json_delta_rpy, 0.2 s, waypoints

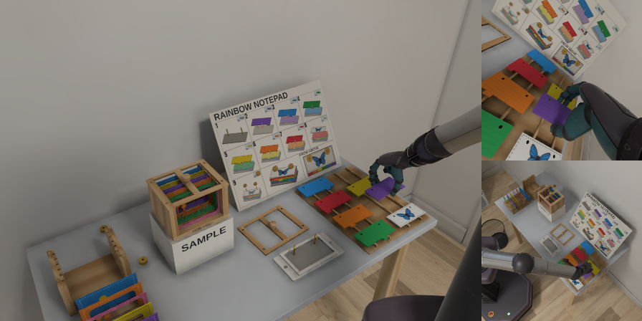R 691 14 73, 0 0 -100, 75 66 0, 47, tips 15 15 125, 24 77 126, 6 77 125, -10 41 61, -21 40 55. Base. Camera -268 314 811, 81 10 -57, 12 -99 -1

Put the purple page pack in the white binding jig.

{"arm": {"position": {"x": -29.3, "y": 41.6, "z": 13.5}, "rotation": {"roll": 0.0, "pitch": 0.1, "yaw": 0.0}, "grip": 0.34, "thumb": {"thumb_x": 0.3, "thumb_y": 5.4, "thumb_z": -0.8}, "index": {"index_x": -0.2, "index_y": -2.7, "index_z": -0.2}, "middle": {"middle_x": -0.1, "middle_y": -1.7, "middle_z": -0.5}, "ring": {"ring_x": -0.1, "ring_y": -0.7, "ring_z": 0.4}, "little": {"little_x": 0.3, "little_y": 0.0, "little_z": 0.0}}}
